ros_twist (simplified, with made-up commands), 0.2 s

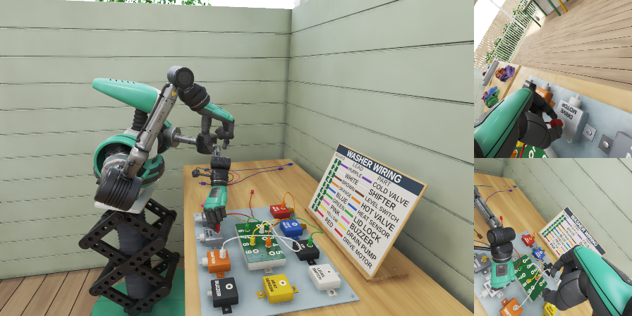R 417 -388 377, 1 0 -100, 85 52 1, 15, tips 15 26 125, 15 68 125, 7 44 74, -10 40 66, -21 39 59. L 400 -308 65, 18 -5 -98, 33 94 1, 5, tips 15 -34 124, 16 -62 125, 7 -45 63, -10 -43 56, -22 -42 51. Base. Camera 465 -1147 594, 1 95 -32, 100 -1 0

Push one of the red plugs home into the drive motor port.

right_twist: {linear: {x: 0.000, y: 0.000, z: 0.000}, angular: {x: 0.00, y: 0.00, z: 0.00}}
right_gripper: {position: 0.015}
right_thumb: {thumb_x: 0.000, thumb_y: 0.000, thumb_z: 0.000}
right_index: {index_x: 0.000, index_y: 0.000, index_z: 0.000}
right_middle: {middle_x: 0.000, middle_y: 0.000, middle_z: 0.000}
right_ring: {ring_x: 0.000, ring_y: 0.000, ring_z: 0.000}
right_little: {little_x: 0.000, little_y: 0.000, little_z: 0.000}
left_twist: {linear: {x: 0.000, y: -0.003, z: 0.071}, angular: {x: 0.00, y: 0.03, z: 0.00}}
left_gripper: {position: 0.008}
left_thumb: {thumb_x: 0.000, thumb_y: 0.006, thumb_z: 0.000}
left_index: {index_x: 0.000, index_y: -0.006, index_z: 0.001}
left_middle: {middle_x: 0.000, middle_y: 0.000, middle_z: 0.000}
left_ring: {ring_x: 0.000, ring_y: 0.000, ring_z: 0.000}
left_little: {little_x: 0.000, little_y: 0.000, little_z: 0.000}
cmd_vel: {linear: {x: 0.000, y: 0.000}, angular: {z: 0.00}}
